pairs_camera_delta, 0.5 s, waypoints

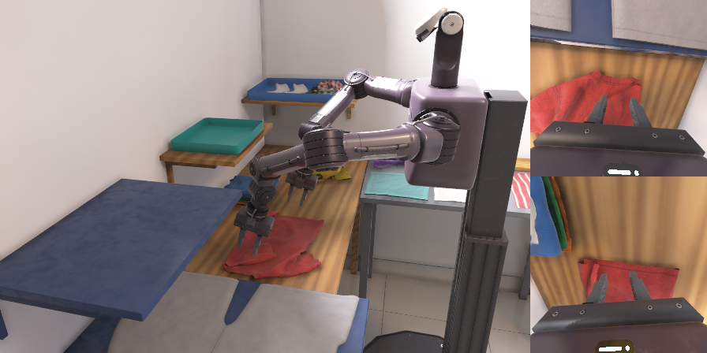R 117 93 1741, -21 87 45, 93 32 -18, 40. L -54 221 1414, -22 87 45, -93 -32 17, 40. Base. Camera 1624, -3 -92 -39

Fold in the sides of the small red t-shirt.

R: position x=+63 y=+2 z=-30 rotation rx=-2.8 ry=+4.0 rz=-8.0 | L: position x=+139 y=-16 z=+5 rotation rx=-2.9 ry=+3.5 rz=-8.1 | base forward=+0 left=+0 turn_left=+0.0
